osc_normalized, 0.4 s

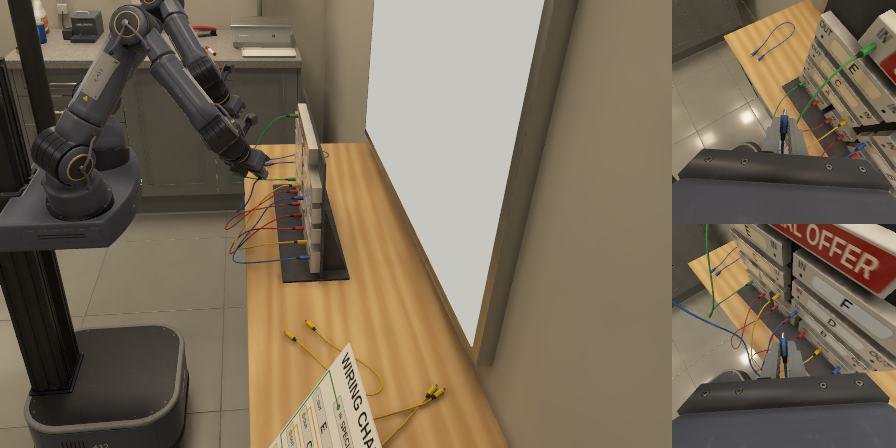R 522 -144 253, 43 54 -72, 80 -60 2, 10. L 462 104 293, 34 46 -82, 80 -60 -1, 11. Base. Camera 483 -1570 950, 15 85 -51, 99 -15 4

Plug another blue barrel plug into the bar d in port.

[0.045, -0.324, -0.272, -0.057, 0.099, -0.709, 1.00, 0.234, -0.481, -0.219, -0.005, 0.001, -0.742, 0.99, 0.000, 0.000, 0.000]
